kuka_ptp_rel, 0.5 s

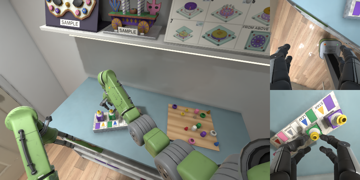R joints -25 40 18 51 129 139 97, 600 54 142, 1 3 -100, 56 82 3, 28, tips 19 -23 146, 18 21 146, -18 20 146, -18 -20 146. L joints 23 -38 91 64 73 -162 139, 396 334 166, 0 0 -100, 0 -100 0, 126, tips 18 74 147, 18 -74 147, -18 -74 147, -18 74 147. Torso joints 797. Base. Head -10 45. Camera 114 -12 776, 70 -12 -71, -17 -99 0

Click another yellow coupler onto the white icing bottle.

R: PTP_REL {A1 2.63, A2 -5.41, A3 12.83, A4 -2.21, A5 -11.58, A6 13.12, A7 -15.53}
R: SET_ring({ring_x 0.0, ring_y -1.0, ring_z 0.3})
L: PTP_REL {A1 -0.08, A2 -0.10, A3 0.11, A4 0.01, A5 -0.01, A6 -0.02, A7 0.09}
